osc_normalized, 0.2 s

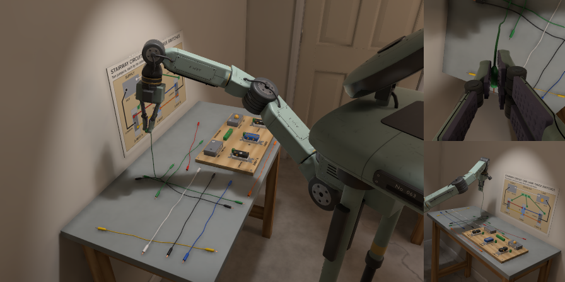R 733 338 277, 1 21 -98, -64 -75 -17, 7. Base. Camera -180 715 823, 69 -48 -54, -58 -81 -2

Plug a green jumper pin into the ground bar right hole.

[0.043, -0.136, 0.256, 0.124, -0.028, 0.073, 0.99, 0.000, 0.000, 0.000]
